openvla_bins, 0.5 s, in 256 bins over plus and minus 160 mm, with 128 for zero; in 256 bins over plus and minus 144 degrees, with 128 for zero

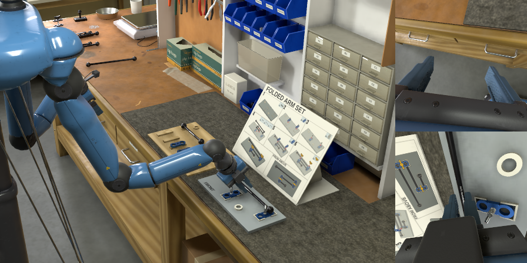R 167 191 2007, 51 58 64, -71 70 -6, 15. L -441 -116 2464, 27 46 85, 52 67 -53, 94. Base. Camera 1192, 0 -87 -48

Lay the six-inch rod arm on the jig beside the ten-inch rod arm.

97 87 172 128 128 128 40 128 128 128 128 128 128 255 128 128 128
